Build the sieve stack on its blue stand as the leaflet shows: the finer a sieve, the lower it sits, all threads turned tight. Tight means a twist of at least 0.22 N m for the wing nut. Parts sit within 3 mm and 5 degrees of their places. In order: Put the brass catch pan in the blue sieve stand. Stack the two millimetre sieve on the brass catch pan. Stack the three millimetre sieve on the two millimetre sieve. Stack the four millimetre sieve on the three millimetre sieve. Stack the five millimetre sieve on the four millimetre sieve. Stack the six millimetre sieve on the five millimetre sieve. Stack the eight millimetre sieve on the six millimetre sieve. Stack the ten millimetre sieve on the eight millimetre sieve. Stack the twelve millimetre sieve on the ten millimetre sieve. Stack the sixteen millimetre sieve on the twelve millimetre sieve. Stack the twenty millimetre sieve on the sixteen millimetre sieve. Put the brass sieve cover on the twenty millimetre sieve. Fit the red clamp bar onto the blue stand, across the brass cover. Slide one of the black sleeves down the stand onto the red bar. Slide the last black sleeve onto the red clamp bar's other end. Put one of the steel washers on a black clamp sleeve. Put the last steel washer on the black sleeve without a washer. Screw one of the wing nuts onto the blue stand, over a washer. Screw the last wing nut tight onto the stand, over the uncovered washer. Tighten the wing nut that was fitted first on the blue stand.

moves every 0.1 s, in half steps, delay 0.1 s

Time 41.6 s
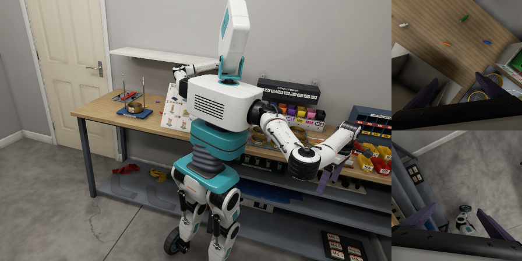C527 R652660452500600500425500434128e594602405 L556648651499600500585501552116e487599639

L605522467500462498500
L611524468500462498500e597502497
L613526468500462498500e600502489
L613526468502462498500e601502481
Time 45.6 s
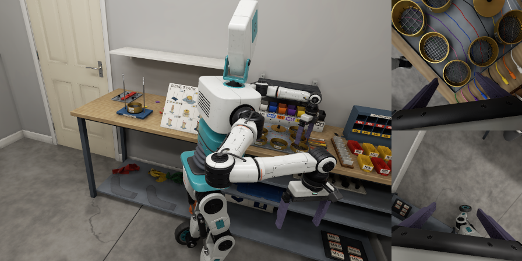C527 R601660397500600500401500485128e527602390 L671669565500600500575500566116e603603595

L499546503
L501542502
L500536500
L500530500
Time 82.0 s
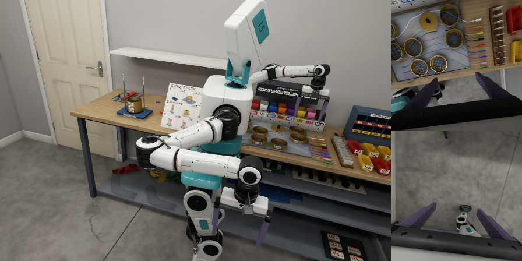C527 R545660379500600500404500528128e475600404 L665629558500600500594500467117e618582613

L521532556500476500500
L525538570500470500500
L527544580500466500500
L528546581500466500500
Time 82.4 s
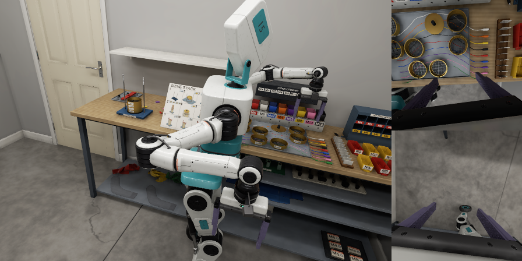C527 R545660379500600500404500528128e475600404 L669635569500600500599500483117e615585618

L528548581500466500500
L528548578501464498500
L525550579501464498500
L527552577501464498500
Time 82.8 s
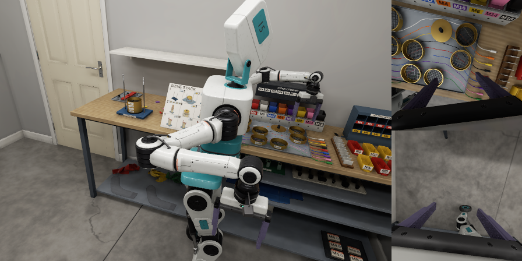C527 R545660379500600500404500528128e475600404 L675645587500600500600500510117e611590624

L528554576500466500500
L526554574500466500500
L526556574501464498500
L528556573501464498500
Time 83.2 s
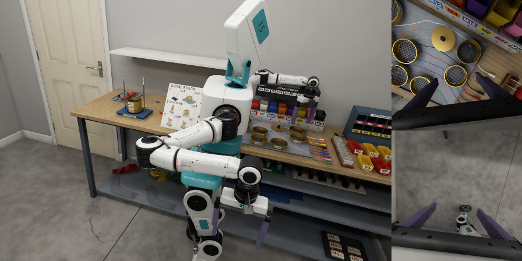C527 R545660379500600500404500528128e475600404 L681657604499600499593501536117e609594626

L527556570501466498500
L527552564501468498500
L522542552501474498500
L519530537501480498500
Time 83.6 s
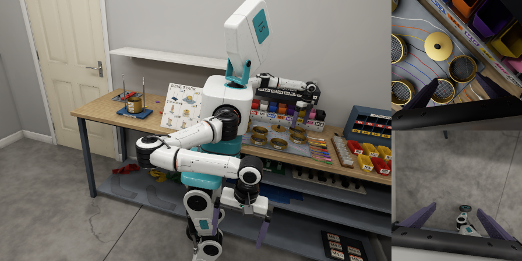C527 R545660379500600500404500528128e475600404 L686669619499600500581501559117e612599623

L510516519
hold
L500500500
hold
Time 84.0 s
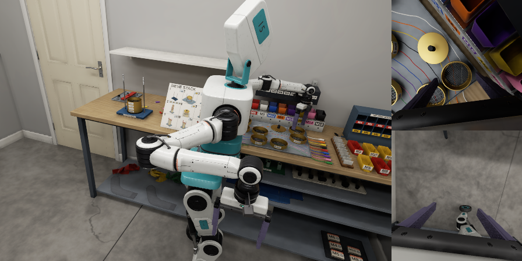C527 R545660379500600500404500528128e475600404 L689673624500600500575500566117e614601621

L500502500
L500516500500498500500
L498530499
L500538497
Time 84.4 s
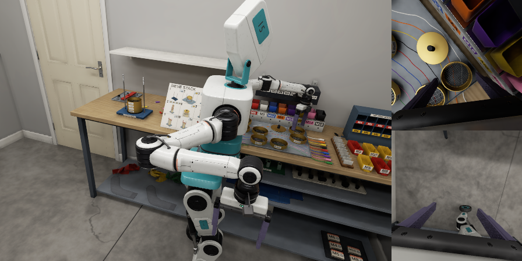C527 R545660379500600500404500528128e475600404 L688677624500600500575500567117e614602621

L501536498
L500522500
L500506500
hold
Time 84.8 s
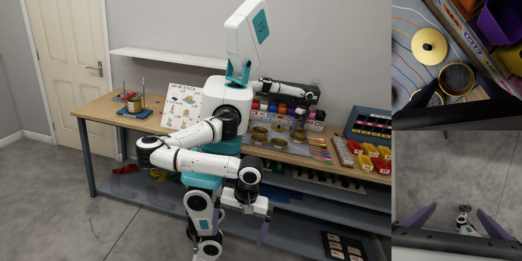C527 R545660379500600500404500528128e475600404 L689682624500600500575500567117e614604620

L500500500500500500476
hold
hold
hold
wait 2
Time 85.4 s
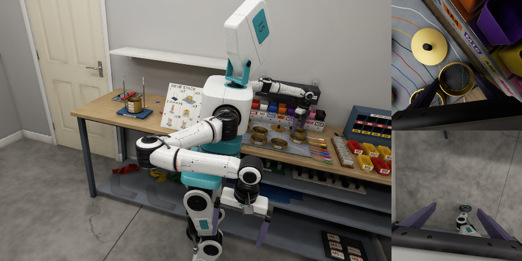C527 R545660379500600500404500528128e475600404 L689682624500600500575500567105e614604620

L500496500
L500480500
L500458500
L497436497500506500500e494464510
L495424493500516500500e494462510
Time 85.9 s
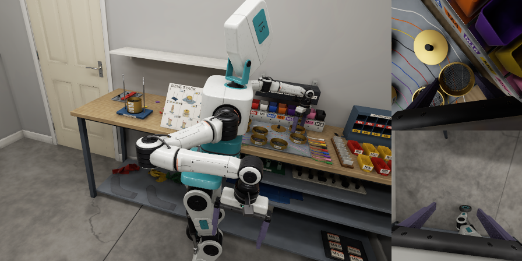C527 R545660379500600500404500528128e475600404 L689676624500600500575500566105e613600621

L492420491500524500500
L489422485499532502500
L485424480500536500500
L484428476500536500500
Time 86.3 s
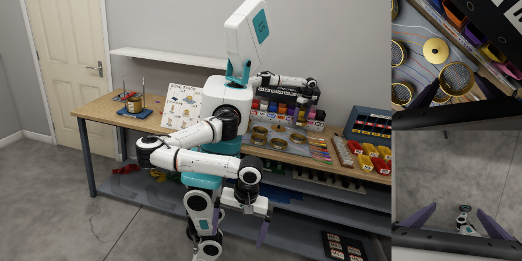C527 R545660379500600500404500528128e475600404 L687661622500600500585500553105e612595623

L479432469500536500500
L477438462499536502500
L475446455500534503500
L473450446499534502500
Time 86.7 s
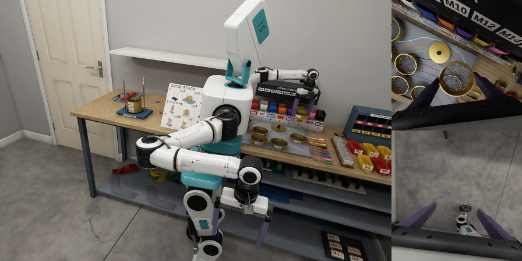C527 R545660379500600500404500528128e475600404 L683646615501600500596499527105e609590626

L471454442500536500500
L469460440500536500500
L466466438499536502500
L466470432499536502500
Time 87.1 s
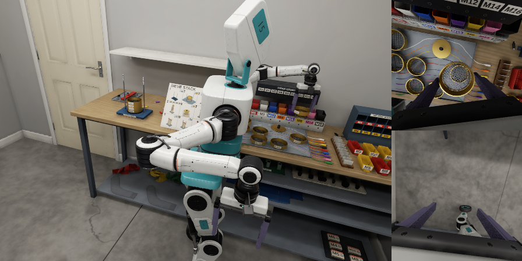C527 R545660379500600500404500528128e475600404 L676636603501600501600499501105e607587627

L465476429499534502500
L464480428499534502500e502484494
L464482425499536502500e509488489
L465486421500536500500e513490485
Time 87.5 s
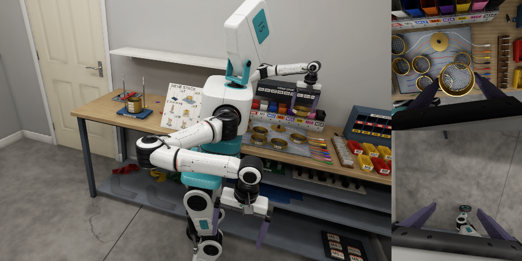C527 R545660379500600500404500528128e475600404 L669630588500600500597500474105e607585626

L466490422500534500500
L469492427499534502500
L473492438499530502500
L479496454499522502500
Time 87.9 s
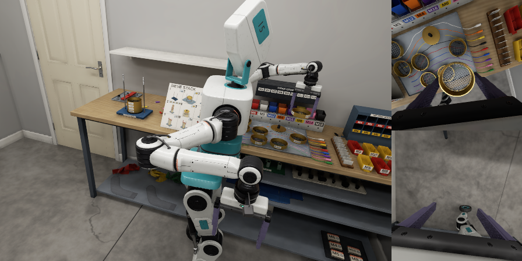C527 R545660379500600500404500528128e475600404 L661628571500600500586500449105e611583622

L488498474
L496500492500504500500
hold
hold
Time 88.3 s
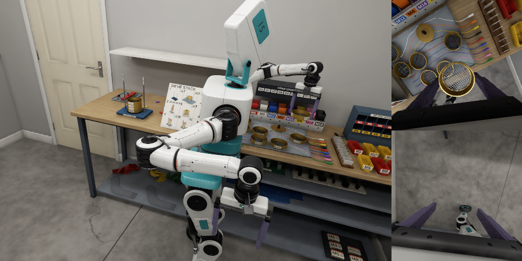C527 R545660379500600500404500528128e475600404 L658628565500600500580500440105e613582620

hold
B500500505
B500500513
B500500523
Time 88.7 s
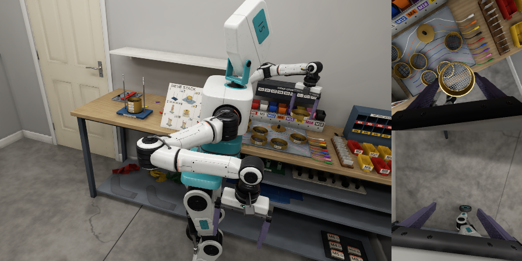C527 R547660379500600500404500527128e475600404 L658628566500600500581500441105e612582620

R502500501 B500500533
L499498501 B500500542
B500500549
B500500556
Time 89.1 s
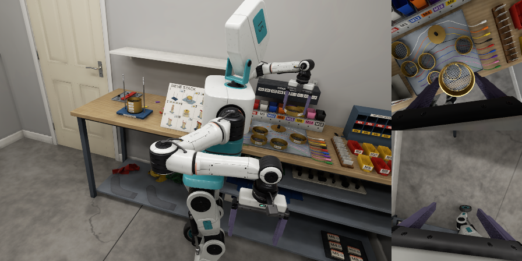C527 R561660382500600500401500516128e486600399 L651627579500600500587500450105e602582628

R501500499 L499500501500498500500 B500500563
R503500500 B500500569
B500500574
B500500577
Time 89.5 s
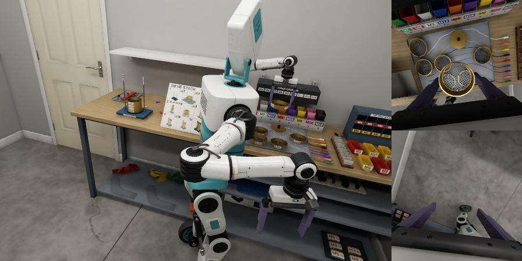C527 R587660390500600500400500497128e509600392 L636627602500600500595500469105e579583639

B500500579
B500500580
B500500580
B500500579
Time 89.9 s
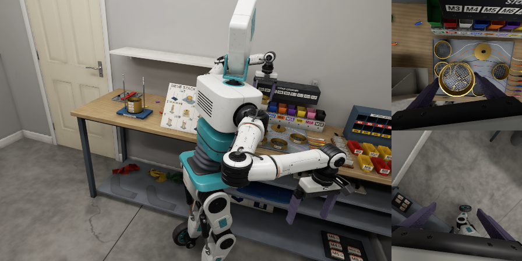C527 R615660406500600500404500473128e538600389 L611628624500600500600500493105e547583646

B500500577
B500500574
B500500569
B500500564
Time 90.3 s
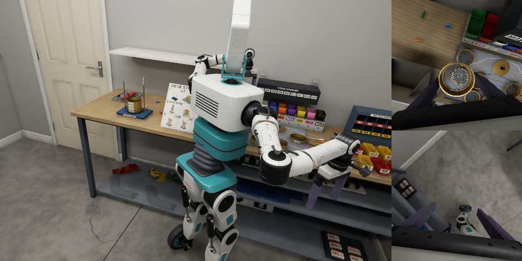C527 R637660428500600500413500451128e567600394 L584628639500600500599500516105e516583646

B500500557
B500500550
R500500498 B500500542
L502498500 B500500533
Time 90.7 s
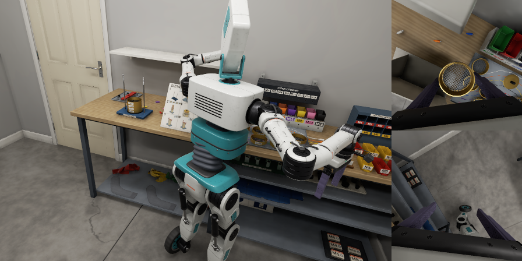C527 R650660447500600500422500437128e588600402 L562628645500600500595500532105e493583641

B500500524
R498500498 B500500514
L502500500500502500500
hold
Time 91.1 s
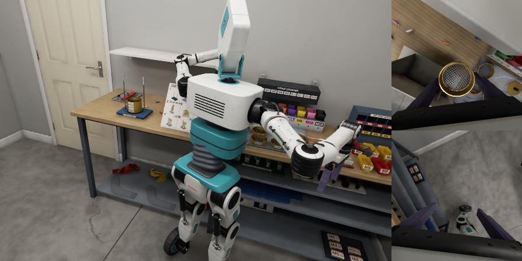C527 R654660454500600500426500433128e596600407 L554627647500600500592500538105e483582637

hold
hold
hold
L477498505500506500500
L450498509500514500500
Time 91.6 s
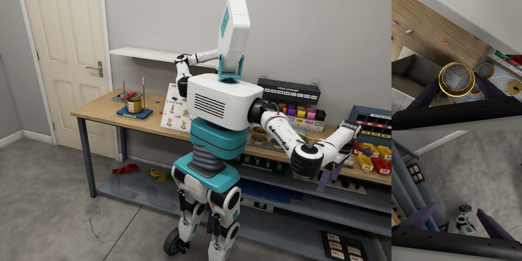C527 R653660454500600500426500433128e595600406 L554628647500600500593500537105e483583637

L421498515500520500500
L404500518500524500500
L396504523500526500500
L393506525500526502500
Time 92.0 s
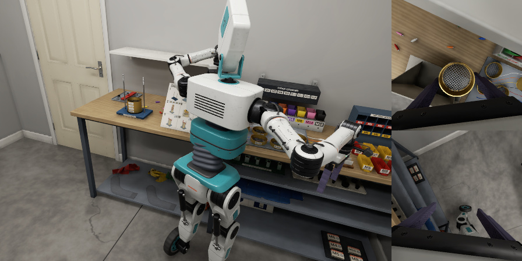C527 R653660454500600500426500433128e595600406 L539627650501600501597499524105e470585634

L393506529498522502500
L394508531500516502500
L396510533
L398512533
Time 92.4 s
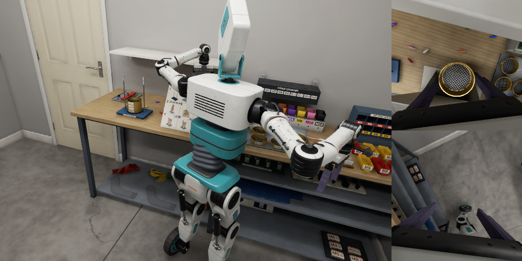C527 R653660454500600500426500433128e595600406 L513629657500600500600500507105e449591624

L399514538
L399516540500498502500
L399518540
L399520540500498500500
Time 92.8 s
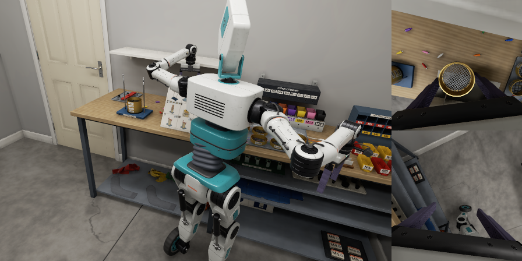C527 R653660454500600500426500433128e595600406 L493632664500600500600500507105e442594618

L400520534
L397520527502498500500
L395518513
Re500500502 L393514496502494502500e470518459
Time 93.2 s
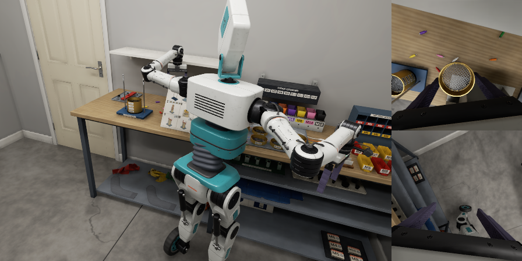C527 R653660454500600500426500433128e595600406 L471637672501600499600499509105e435596611

L401510471500482502500e467522449
L411506448500472500500e457510433
L424502426500468500500e454496416
Re502500500 L439496410500468502500e456484402
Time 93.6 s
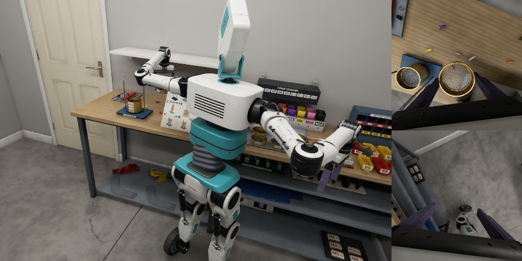C527 R653660454500600500426500433128e595599406 L449640666501600500598499521105e427599599

L447494405500470502500e463470393
Re500504500 L450494404498470500500e472458391
L443500409498468498500e483448386
L431504419498466498500e494444390
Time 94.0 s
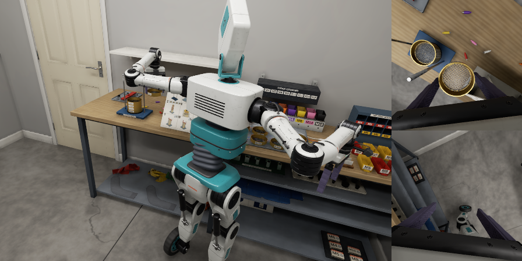C527 R653660454500600500426500433128e595599406 L436639646499600501590500543105e419593576

L419510435498472500500e501464413
L408518452500480500500
L401528475500484502500
L398534495500484502500
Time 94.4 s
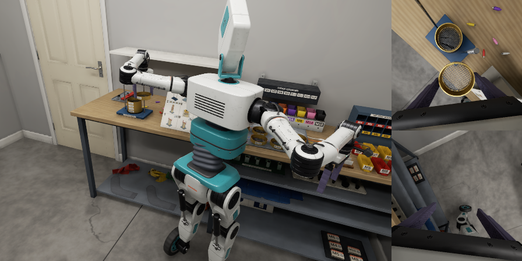C527 R653660454500600500426500433128e595600406 L416642631501600500578499562105e418586556

L400534518500482502500
L412534535500484502500e496516554
L446526563500490502500
L481516584
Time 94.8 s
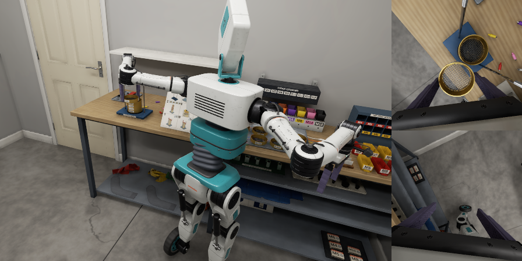C527 R653660454500600500426500433128e595599406 L398649634501600500571499570105e418588562

L507508588
L520504582
L523504566
L517506549
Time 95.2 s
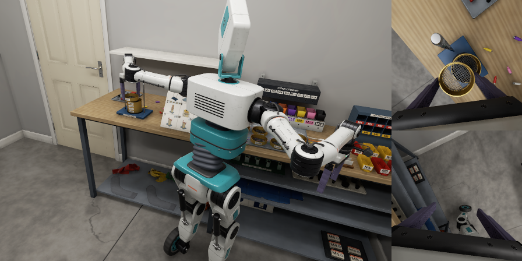C527 R653660454500600500426500433128e595599406 L398651653500600500570500572105e421589583

L510514530
L506522515
L503524507
L502520502
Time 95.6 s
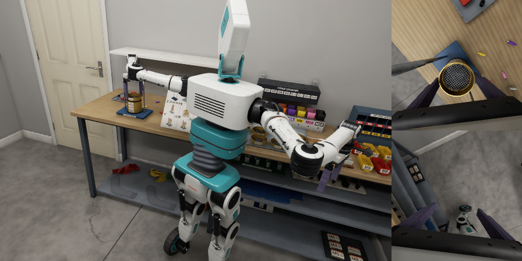C527 R653660454500600500426500433128e596599406 L399654658500600500570500572105e422590586

L500512500
hold
hold
hold
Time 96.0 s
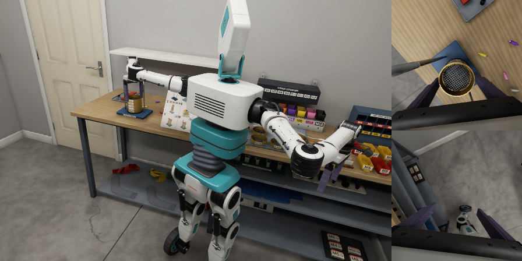C527 R653660454500600500426500433128e595599406 L400657658500600500570500571105e422590587

L500504500500500500512
hold
hold
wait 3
L500486500
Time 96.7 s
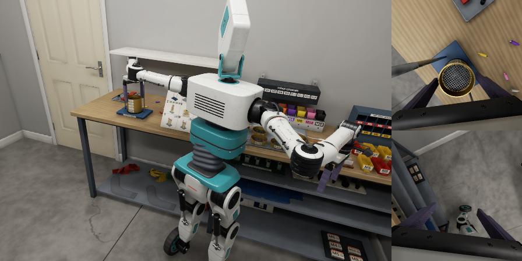C527 R653660454500600500426500433128e595599406 L399657659500600500570500571117e422590587

L500466500e500502498
L495462479e494496483
L484474445e486492447
L477482410e480490414
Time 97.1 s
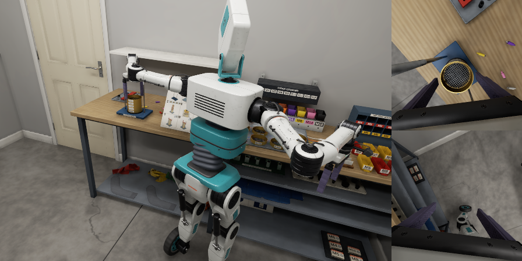C527 R653660454500600500426500433128e595600406 L399652657500600500570500571117e421590585

L482488390e482496392
L516486395
L568478421498504498500
L607474459
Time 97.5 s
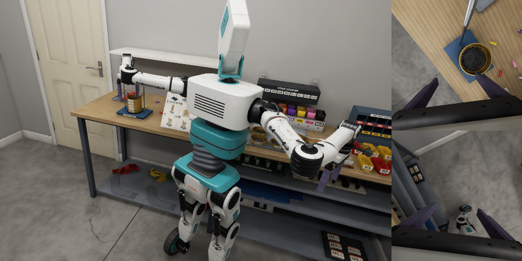C527 R653660454500600500426500433128e596600406 L397649636499600501570500572117e418588563

L624478496498504500500
L621488530498510498500e499496532
L609498555498520498500e499502564
L596508573498528498500e502506585
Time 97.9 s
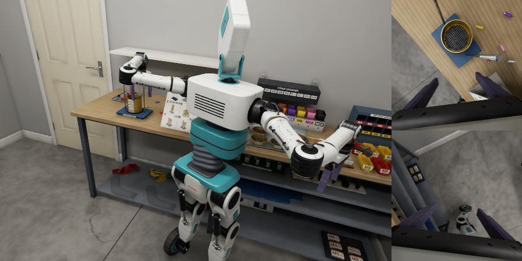C527 R653660454500600500426500433128e595600406 L422644633499600500573500568117e418586558

L590516588500534498500e509508602
L591518596500536498500e518510612
L595514595500536498500e528512613
L603504580502534500500e533520604
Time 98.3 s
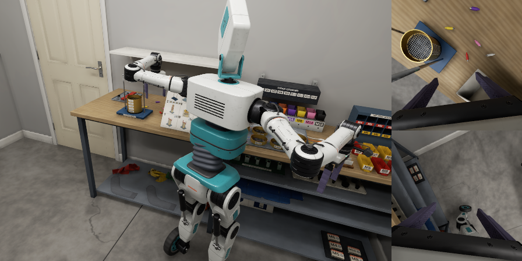C527 R653660454500600500426500433128e596600406 L442647651500600500587500549117e420588580

L615488559502532500500
L624474537502526500500
L627466517500518500500
L627458503500512498500
